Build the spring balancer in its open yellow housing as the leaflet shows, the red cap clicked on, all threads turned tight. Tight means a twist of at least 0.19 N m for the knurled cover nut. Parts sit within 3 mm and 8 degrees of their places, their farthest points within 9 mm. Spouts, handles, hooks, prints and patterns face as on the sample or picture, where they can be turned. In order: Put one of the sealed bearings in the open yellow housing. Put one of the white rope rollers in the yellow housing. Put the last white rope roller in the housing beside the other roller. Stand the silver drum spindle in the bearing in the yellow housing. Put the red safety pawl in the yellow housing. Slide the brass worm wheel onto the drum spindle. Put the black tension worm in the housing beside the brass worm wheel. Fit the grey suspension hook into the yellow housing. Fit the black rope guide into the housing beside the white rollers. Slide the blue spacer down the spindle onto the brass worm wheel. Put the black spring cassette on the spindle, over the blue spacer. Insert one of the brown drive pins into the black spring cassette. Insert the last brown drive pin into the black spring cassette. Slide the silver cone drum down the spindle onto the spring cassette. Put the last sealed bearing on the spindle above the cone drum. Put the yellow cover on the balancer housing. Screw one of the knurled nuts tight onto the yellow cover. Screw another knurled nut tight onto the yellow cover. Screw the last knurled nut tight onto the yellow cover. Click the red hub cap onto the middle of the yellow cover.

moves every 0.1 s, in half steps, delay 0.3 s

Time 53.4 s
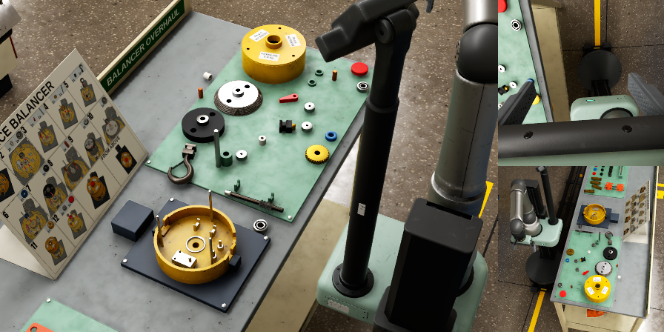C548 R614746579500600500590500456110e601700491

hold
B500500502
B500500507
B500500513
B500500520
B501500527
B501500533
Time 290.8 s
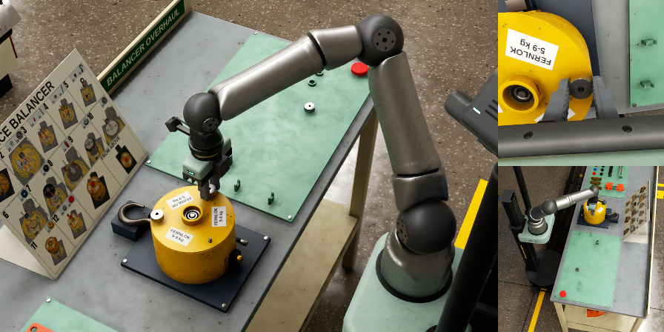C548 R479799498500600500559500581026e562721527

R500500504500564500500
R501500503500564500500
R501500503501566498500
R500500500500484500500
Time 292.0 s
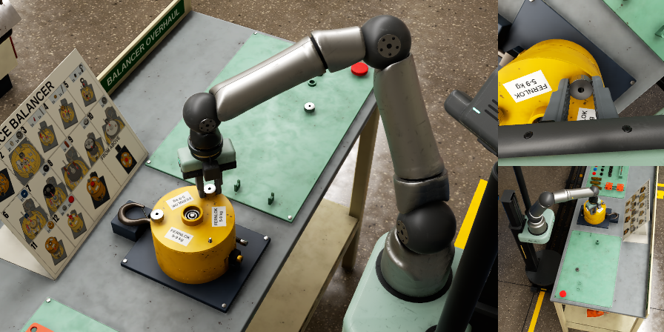C548 R478799498500600500596500529026e563714517

R500500500502534501500
R500500500500516500500
hold
hold
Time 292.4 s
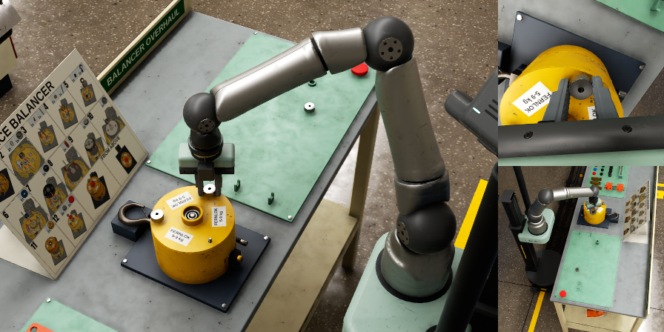C548 R478799498500600500600500495026e563711512

R500500500500504500517
hold
hold
hold
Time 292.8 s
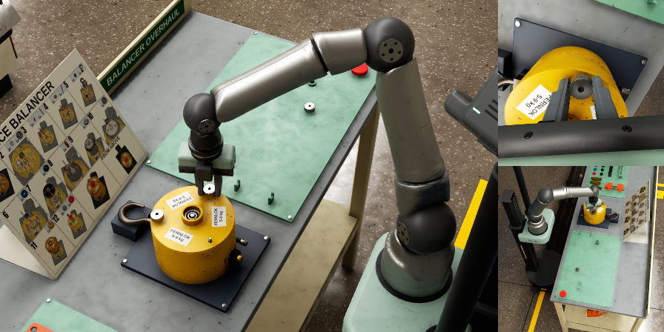C548 R478799498500600500599500490025e563711512

R500496500
R502482501
R504464505500498500500
R513452518500488500500
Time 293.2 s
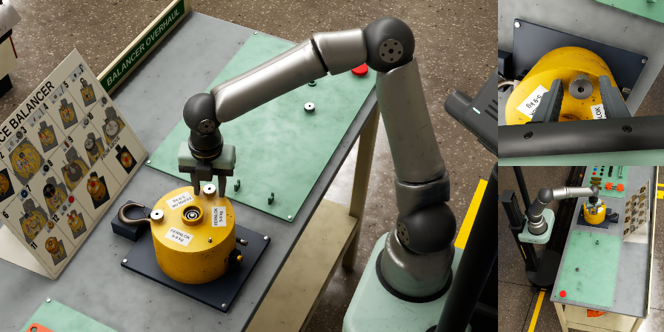C548 R478799498500600500599500488042e563711511

R523452537500478500500
R538478564500462500500
R552508585500450500500
R558526598498442499500
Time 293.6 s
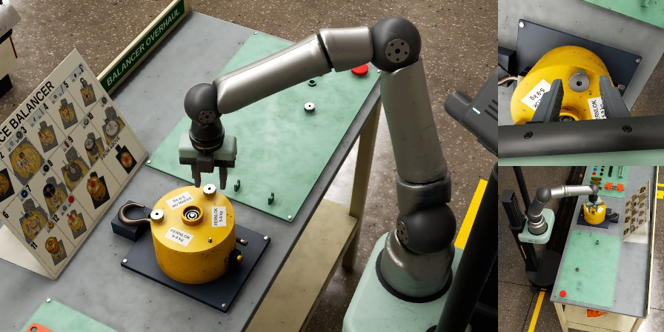C548 R480792500500600500600500492042e567709510

R562532600498438499500
R563534602500438500500
R564534601502438501500
R564534601501438498500
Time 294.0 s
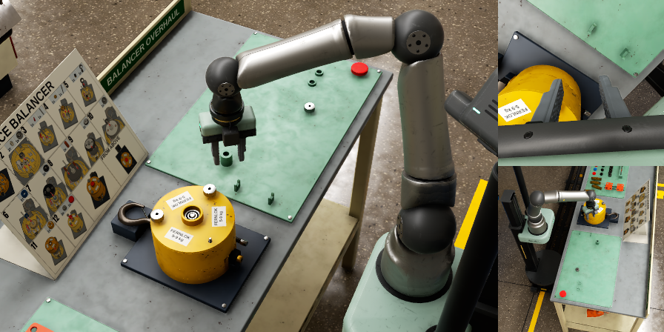C548 R490791517499600500596501527042e578710517

R563534602501438498500e560554565
R563534602500438500500
R563534602500438500500
R561534601503440499500
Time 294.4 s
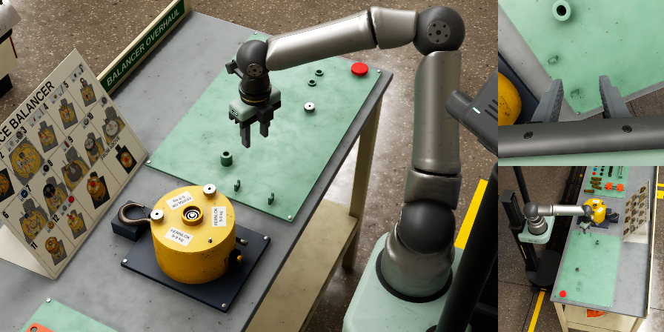C548 R504799539500600499573501568042e592719531

R563536602503440499500
R564534601500438500500e551566539
R562534600500438500500e546568536
R558532595501442498500e537560529
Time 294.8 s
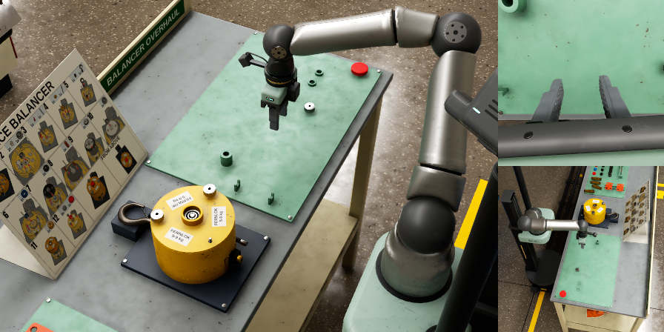C548 R518806562500600499534501594042e605732542

R551528582501448498500
R537520561502462501500
R525512538502476501500
R511506517
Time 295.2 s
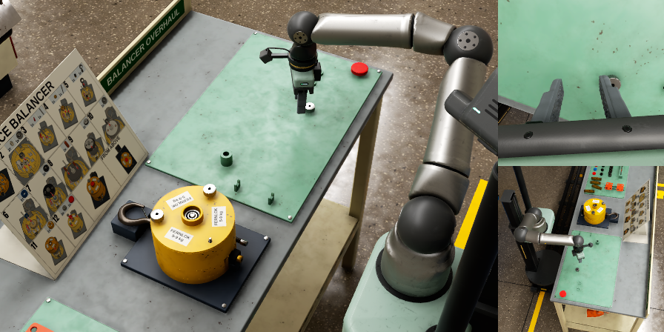C548 R532814584500600499489501599042e615746550

R502502505
hold
hold
R498500499500498500500
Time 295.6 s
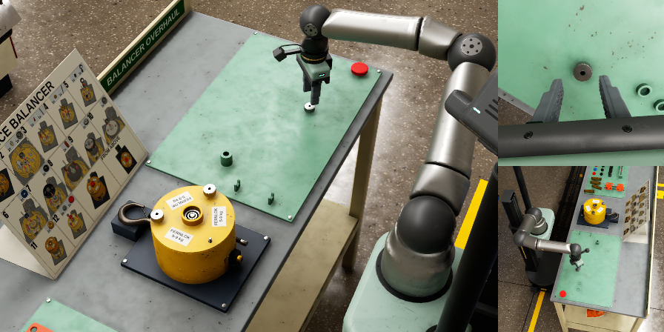C548 R538817593500600500469500595042e619751552

hold
R500508500
R500522500
R500536500
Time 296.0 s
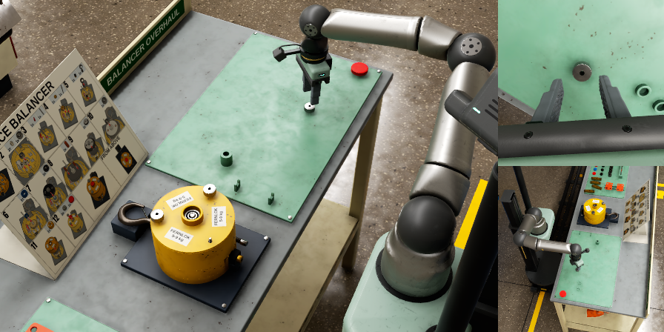C548 R538817593500600500469500595042e618751552

R500542500
R500540500
R500530500
R500518500
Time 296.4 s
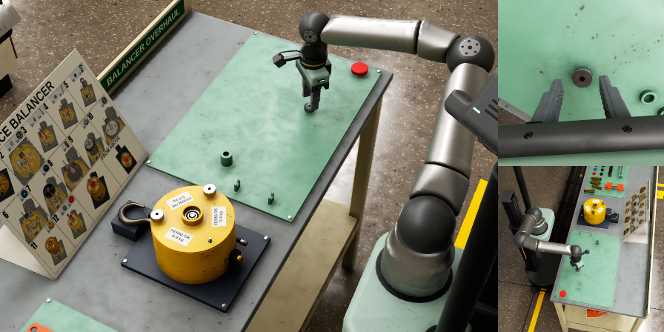C548 R538823593500600500469500595042e619753553

hold
hold
hold
R500500500500500500460
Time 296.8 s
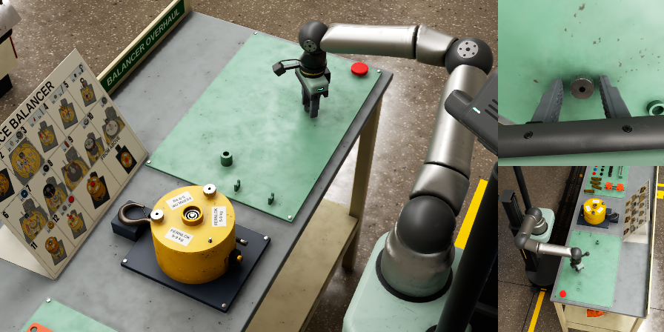C548 R538828593500600500469500595042e619756554

R500500500500500500460
R500500500500500500470
hold
R497492494500498500500
R492480485500492500500
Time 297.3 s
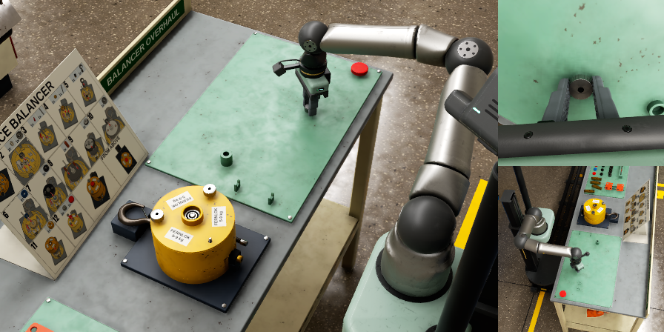C548 R538828593500600500469500595026e619756554

R483468461500478500500
R467460430500462500500e495482493
R458456406500452500500e489482494
R453458395500444500500e481482497
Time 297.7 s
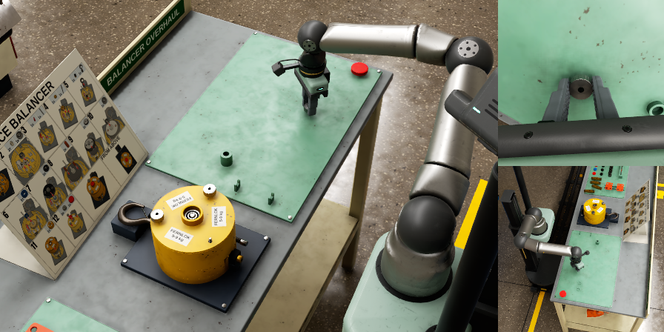C548 R537826592500600500466500594026e619755554

R451462389498440499500e473484499
R449466388498440499500e465486501
R447466387500440500500e459488505
R449466388500442500500e451488507
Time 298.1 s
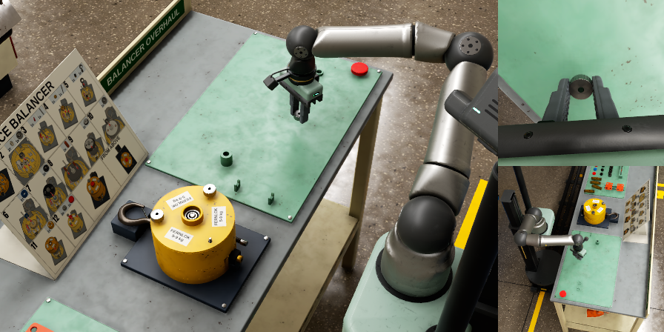C548 R529817573500600500436500577026e616750552

R449466388498442499500e442490507
R449466388497440501500e434490505
R449466388497440501500e426490503
R449466388500440500500e416490500
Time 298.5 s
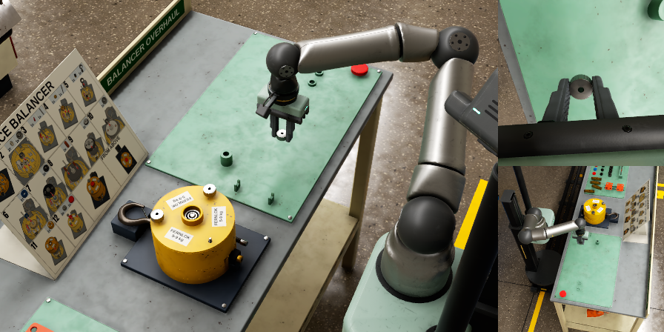C548 R517810548501600501408500540026e607747553

R447468387500440500500e407490495
R449466388500440500500e403492490
R449466388498442499500e399490481
R449468388498442499500e396492473
